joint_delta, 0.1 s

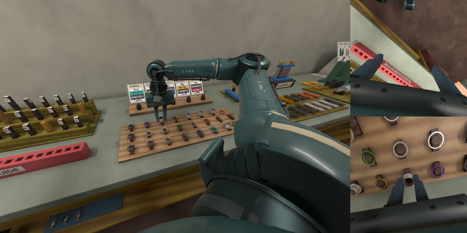R joints 126 65 -122 106 -76 87 -113, 430 -343 23, 1 0 -100, 51 86 0, 23. L joints 142 37 -117 91 130 -98 47, 427 196 207, 0 0 -100, 0 100 0, 110. Torso joints 334. Base. Head -48 35. Camera 89 -65 334, 55 -60 -57, -74 -67 0

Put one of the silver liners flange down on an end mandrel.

R499461519440524520478497 L499500500499500500499500 B500500500
